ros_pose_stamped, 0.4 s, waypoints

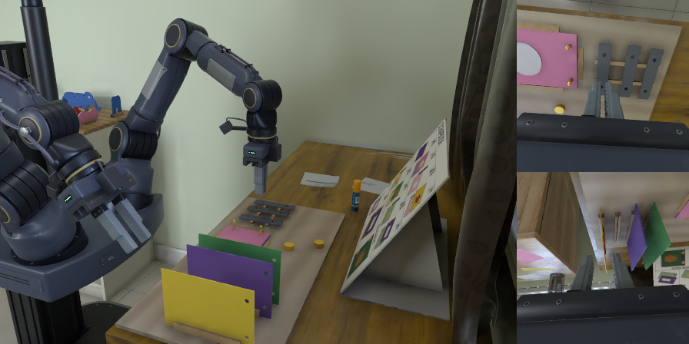R 439 -312 162, 64 0 -77, 1 100 0, 26. L 499 95 101, 0 0 -100, 1 100 0, 6. Base. Camera 838 -817 510, -33 88 -35, 93 36 1
right_pose: {position: {x: 0.4389, y: -0.3120, z: 0.1623}, orientation: {x: 0.004, y: 0.941, z: 0.001, w: 0.339}}
right_gripper: {position: 0.0261}
left_pose: {position: {x: 0.4985, y: 0.0946, z: 0.1015}, orientation: {x: -0.004, y: -1.000, z: 0.002, w: 0.002}}
left_gripper: {position: 0.0056}
base: {forward: 0.0000, left: 0.0000, turn_left: 0.000}

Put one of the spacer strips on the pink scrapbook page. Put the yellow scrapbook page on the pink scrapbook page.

right_pose: {position: {x: 0.4986, y: -0.3134, z: 0.1051}, orientation: {x: 0.003, y: 0.939, z: -0.001, w: 0.344}}
left_pose: {position: {x: 0.4995, y: 0.0940, z: 0.0262}, orientation: {x: -0.004, y: -1.000, z: 0.000, w: -0.001}}
left_gripper: {position: 0.0356}
